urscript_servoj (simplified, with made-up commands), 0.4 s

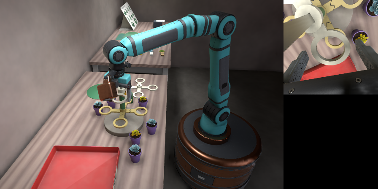R joints -12 7 92 0 81 -46, 720 142 219, 0 0 -100, -85 52 0, 91. Base. Camera 779 913 747, -18 -81 -56, -97 22 -1
servoj([-0.2133, 0.1307, 1.5972, -0.0017, 1.4063, -0.8086])
rq_move(43)
set_base([0.000, 0.000, 0.0000])

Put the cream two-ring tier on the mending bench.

servoj([-0.2130, 0.1305, 1.6003, -0.0017, 1.4038, -0.8090])
rq_move(57)
